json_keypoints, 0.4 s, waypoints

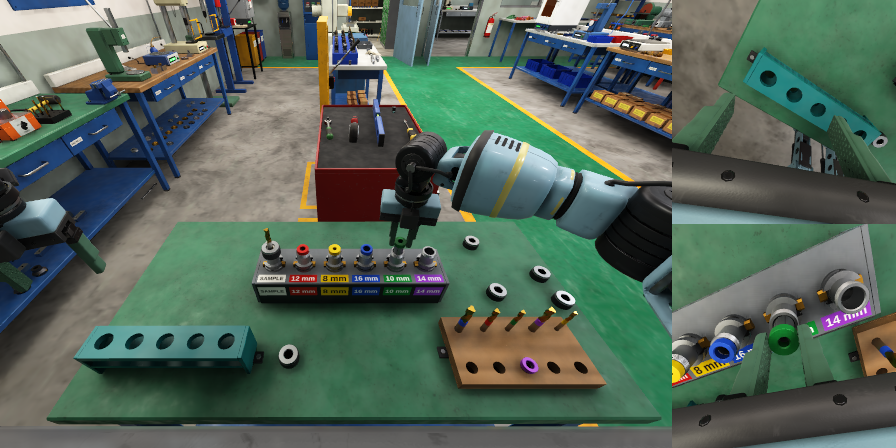R 512 -147 171, 1 0 -100, -17 -99 -1, 27. L 352 439 260, 1 1 -100, 35 -94 0, 90. Base. Head 0 42. Camera 93 0 599, 74 0 -67, 0 -100 0
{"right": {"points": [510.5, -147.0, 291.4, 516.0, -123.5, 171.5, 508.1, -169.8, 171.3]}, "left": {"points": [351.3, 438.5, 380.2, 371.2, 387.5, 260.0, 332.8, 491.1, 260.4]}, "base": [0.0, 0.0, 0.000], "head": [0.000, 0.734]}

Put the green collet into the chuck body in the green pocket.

{"right": {"points": [510.3, -147.6, 268.0, 515.0, -128.3, 148.1, 508.5, -166.5, 148.0]}, "base": [0.0, -0.1, 0.000]}
